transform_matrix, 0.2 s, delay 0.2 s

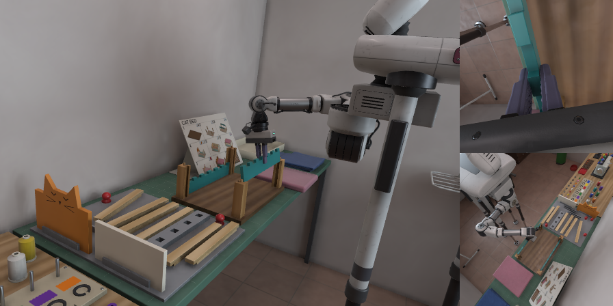R 565 -162 944, -21 0 -98, 98 0 -21, 12. Base. Camera 96 1020 1318, 45 -85 -27, -87 -49 10
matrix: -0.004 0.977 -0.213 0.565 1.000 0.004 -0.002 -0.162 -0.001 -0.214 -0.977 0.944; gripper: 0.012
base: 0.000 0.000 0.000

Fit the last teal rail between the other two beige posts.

matrix: -0.004 1.000 -0.003 0.554 1.000 0.004 -0.002 -0.163 -0.002 -0.003 -1.000 0.915; gripper: 0.000
